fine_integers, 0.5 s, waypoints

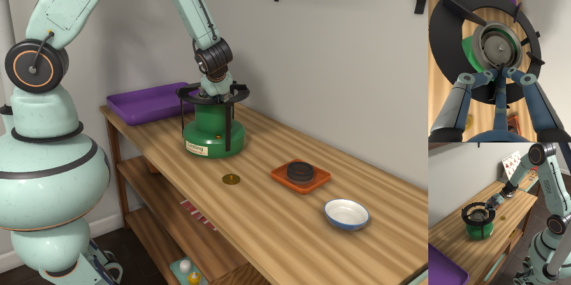R 495 6 223, 43 59 -68, 86 -50 11, 3, tips 0 -13 146, 11 4 148, 0 4 144. Base. Camera -111 -911 593, 48 75 -44, 84 -55 -1
49479,580,22305,-22412,-13690,-10546,287,0,-1267,14613,1091,412,14809,-45,394,14436,0,0,0

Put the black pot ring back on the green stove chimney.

49494,594,22884,-22372,-13665,-10576,2366,0,-1969,14657,1739,873,14714,-1703,1037,14562,-6,1,0
